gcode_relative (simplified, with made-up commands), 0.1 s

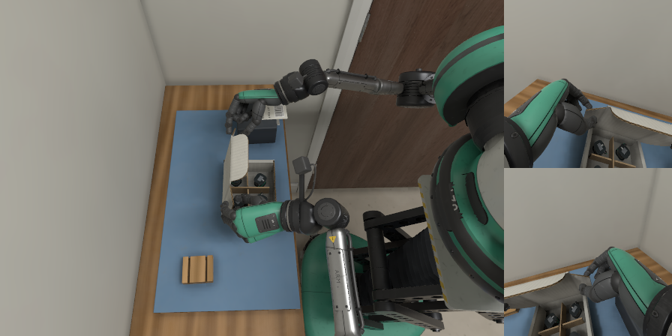R 498 -228 159, 40 64 -66, 89 -43 13, 7, tips 15 30 124, 16 61 126, 6 43 74, -10 40 66, -22 39 60. L 490 -42 158, 50 -57 -65, -81 -58 -12, 7, tips 15 -29 124, 16 -59 125, 6 -43 74, -10 -40 66, -22 -39 59. Base. Camera 437 240 799, 2 -50 -87, -100 -6 1

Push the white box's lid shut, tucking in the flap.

T1 G91 G1 X0.0 Y0.0 Z0.0 A0.0 B0.0 C0.0 S5.0
T1 M100 (thumb) -0.5 -2.8 0.2
T1 M100 (index) -0.4 2.3 0.7
T1 M100 (middle) -1.0 0.0 0.0
T1 M100 (ring) 0.1 0.9 0.1
T2 G91 G1 X0.0 Y0.0 Z0.0 A0.0 B0.0 C0.0 S1.2
